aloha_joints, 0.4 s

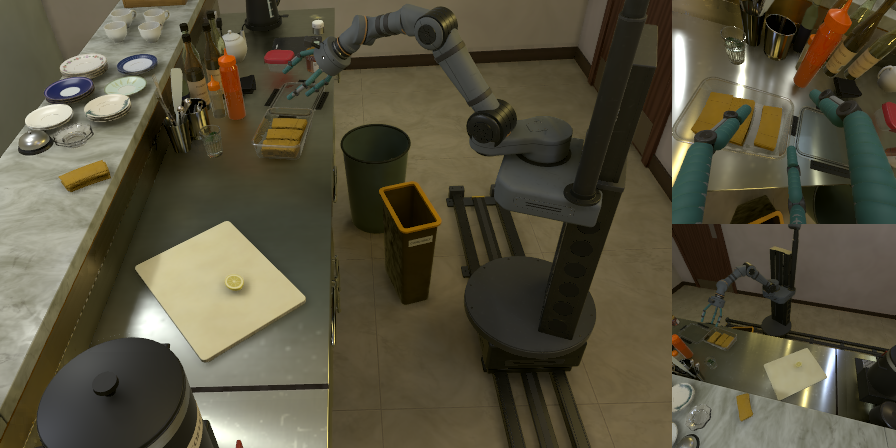R joints -27 42 33 79 33 32 55, 821 1 934, 75 12 -65, 65 -36 67, 101. Torso joints 580. Base. Camera 23 1463 1807, 32 -68 -66, -92 -38 -5
[-0.475, 0.735, 0.572, 1.380, 0.583, 0.560, 0.955, 0.79, 0.580, 0.000, 0.000, 0.000]

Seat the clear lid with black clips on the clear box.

[-0.429, 0.714, 0.571, 1.327, 0.472, 0.623, 1.166, 0.79, 0.580, 0.000, 0.000, 0.000]
